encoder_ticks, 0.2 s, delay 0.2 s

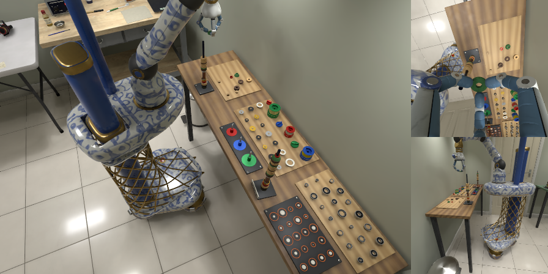R joints 53 36 84 107 -37 72 101, 458 65 1100, 0 1 -100, 52 -85 0, 25, tips 0 -21 132, 17 10 132, -17 10 132. Torso joints 587. Base. Camera -251 -774 1760, 37 46 -81, 77 -63 -1
2647,2453,3005,3266,1625,2873,3200,25,0,-21,132,17,10,132,-17,10,132,587,0,0,2048

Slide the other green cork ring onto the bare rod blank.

2789,2380,3136,3318,1709,2888,3236,10,0,-19,131,14,8,130,-14,8,130,586,0,0,2048
